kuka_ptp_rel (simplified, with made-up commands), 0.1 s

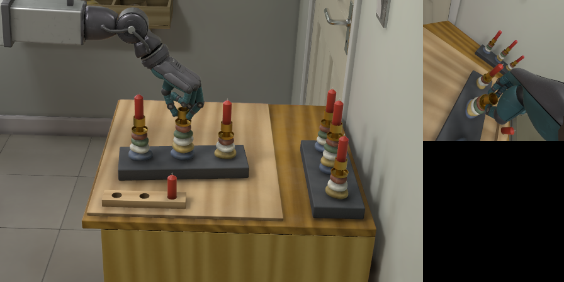R joints 4 87 126 -7 -52 13, 762 -52 959, -2 1 -100, 97 -24 -2, 19, tips 14 30 122, 23 65 122, 6 63 122, -8 29 71, -16 30 61. Torso joints 692. Base. Camera 639 -1483 1667, 12 87 -48, 99 -12 3

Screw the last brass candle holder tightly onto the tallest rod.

PTP_REL {A1 -1.60, A2 0.04, A3 8.5, A4 -6.08, A5 -4.57, A6 12.52}
GRIP(4.0)
SET_thumb({thumb_x -0.5, thumb_y 0.9, thumb_z -0.1})
SET_ring({ring_x 0.1, ring_y -0.3, ring_z -1.0})
